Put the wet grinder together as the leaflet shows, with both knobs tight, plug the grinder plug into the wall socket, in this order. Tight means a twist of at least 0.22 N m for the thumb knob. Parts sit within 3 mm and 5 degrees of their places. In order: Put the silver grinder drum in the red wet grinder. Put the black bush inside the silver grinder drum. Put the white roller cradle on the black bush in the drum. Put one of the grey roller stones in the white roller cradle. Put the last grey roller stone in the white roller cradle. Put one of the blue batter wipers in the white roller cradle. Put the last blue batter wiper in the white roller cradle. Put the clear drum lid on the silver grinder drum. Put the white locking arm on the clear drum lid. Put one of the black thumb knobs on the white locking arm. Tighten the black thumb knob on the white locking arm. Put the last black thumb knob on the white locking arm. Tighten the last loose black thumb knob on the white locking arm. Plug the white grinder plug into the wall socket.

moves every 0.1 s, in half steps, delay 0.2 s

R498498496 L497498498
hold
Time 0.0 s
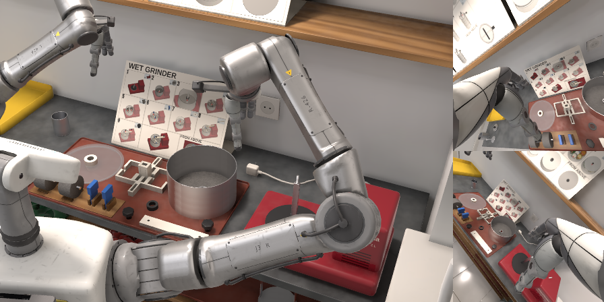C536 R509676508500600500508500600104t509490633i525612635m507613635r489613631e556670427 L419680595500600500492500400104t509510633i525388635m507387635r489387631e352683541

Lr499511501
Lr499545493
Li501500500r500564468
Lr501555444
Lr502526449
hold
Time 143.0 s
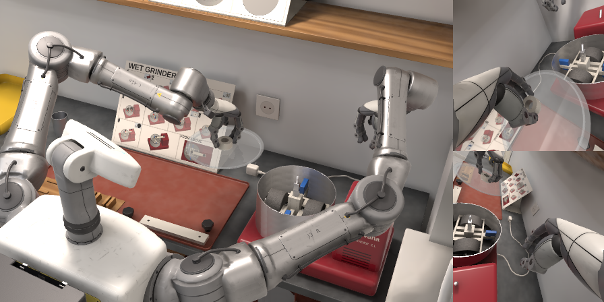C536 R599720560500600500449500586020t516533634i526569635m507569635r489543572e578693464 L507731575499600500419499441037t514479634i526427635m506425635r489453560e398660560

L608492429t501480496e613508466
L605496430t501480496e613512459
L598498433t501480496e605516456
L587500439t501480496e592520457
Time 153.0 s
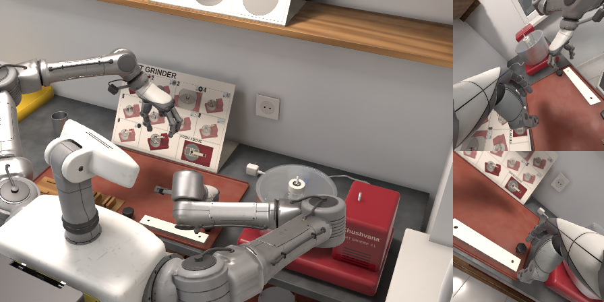C536 R487778546500600500540500592069t512508634i526593635m507593635r489543572e560726488 L454740601500600499403501526054t513484634i526415636m507414636r489456571e358683564

R504498498 L506496494
hold
hold
L500498496
hold
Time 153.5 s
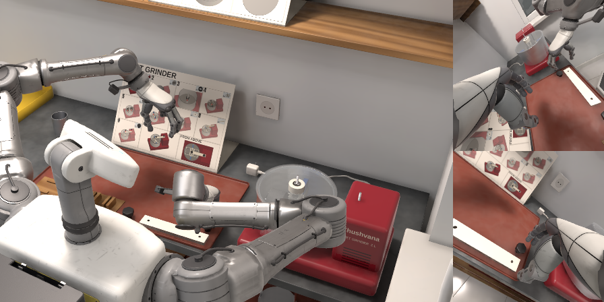C536 R487778546500600500540500592069t512508634i526593635m507593635r489543572e560726488 L455740601500600499403501526054t513484634i526415636m507414636r489456571e358683564

hold
B499507500
B497521501
B495536502
B494544502
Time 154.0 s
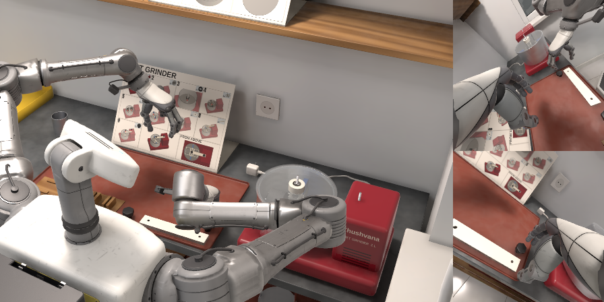C536 R487778546500600500539500592069t512508634i526593635m507593635r489543572e559726488 L455740601500600499403500526054t513484634i526415636m507414636r489456571e357683564

B494544502
B495535502
B497519501
hold
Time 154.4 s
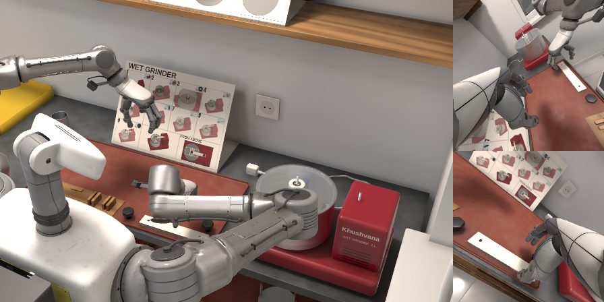C536 R469778552500600500539500592069t512508634i526593635m507593635r489543572e543726495 L436740607501600499403501525054t513484634i526415636m507414636r489456571e340683569

hold
hold
hold
hold
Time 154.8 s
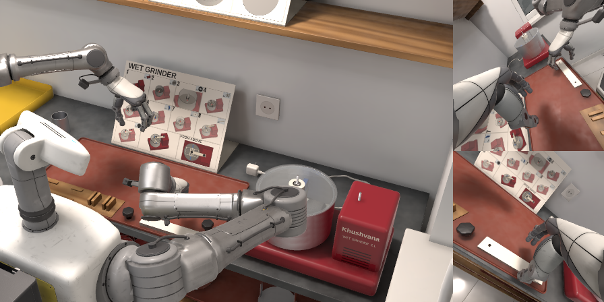C536 R466778553500600500539500592069t512508634i526593635m507593635r489543572e539726496 L434740608500600499403500525054t513484634i526415636m507414636r489456571e336682571

hold
hold
hold
hold
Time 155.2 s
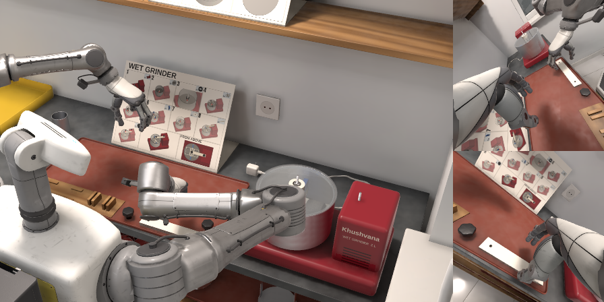C536 R464778554500600500539500592069t512508634i526593635m507593635r489543572e538726497 L432740609501600499403501525054t513484634i526415636m507414636r489456571e335683571

hold
R501514503
R505530508
R506540509
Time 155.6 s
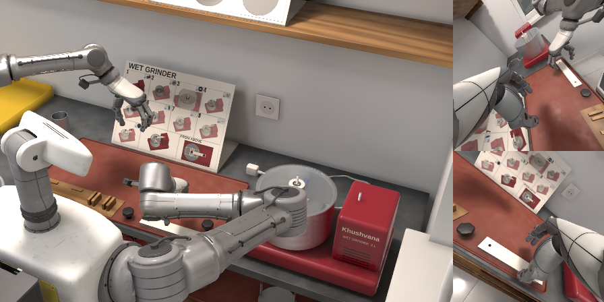C536 R465778554500600500539500592069t512508634i526593635m507593635r489543572e538726497 L433740609500600499403500525054t513484634i526415636m507414636r489456571e336682571

R507542507
R505540503
R502532501
R501524498e500512496
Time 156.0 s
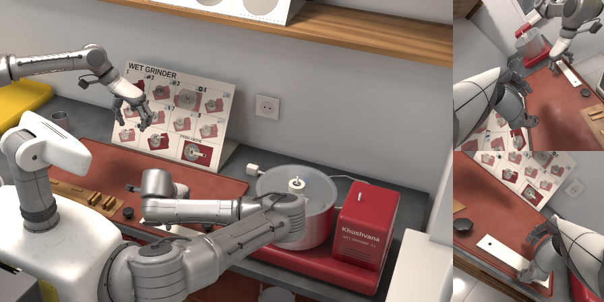C536 R466786556500600499539500592069t512508634i526593635m507593635r489543572e538731496 L432740609500600499403501525054t513484634i526415636m507414636r489456571e335683571

R501518498e498506499
R501514498
R500510496
hold
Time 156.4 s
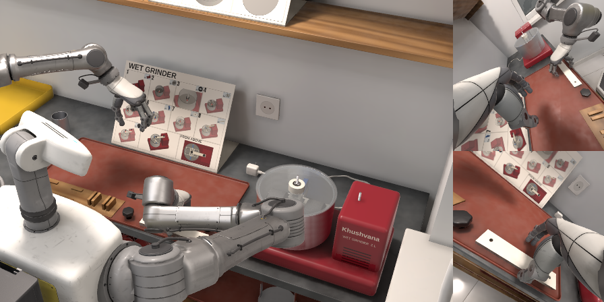C536 R466792556500600500539500592069t512508634i526593635m507593635r489543572e537734495 L432740609500600499403501525054t513484634i526415636m507414636r489456571e335682571

hold
R501500498t500500499
hold
hold
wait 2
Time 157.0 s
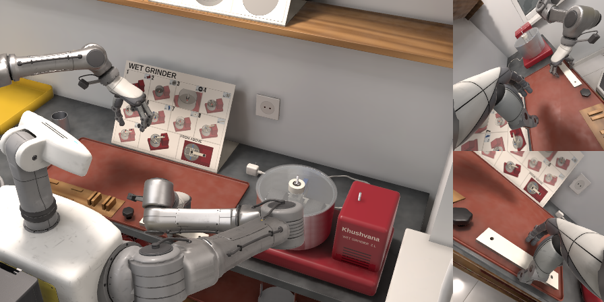C536 R466793556500600500539500592069t512508633i526593635m507593635r489543572e537735495 L432740609500600499403501525054t513484634i526415636m507414636r489456571e335683571

R501496498
R503496502
R506496506t500501501
R506498509
R505500510
R505500510
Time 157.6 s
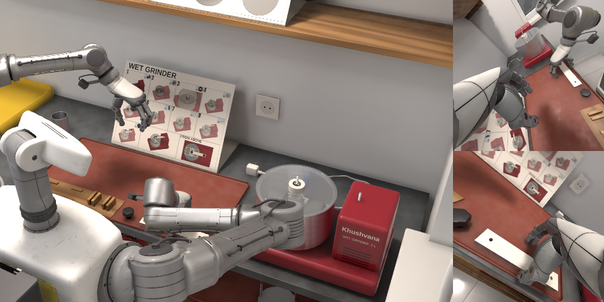C536 R467793557500600500539500592071t511506633i526593635m507593635r489543572e537735495 L432740609500600499403501525054t513484634i526415636m507414636r489456571e335683571

R505498508
R504498505t500501500
hold
R499498494
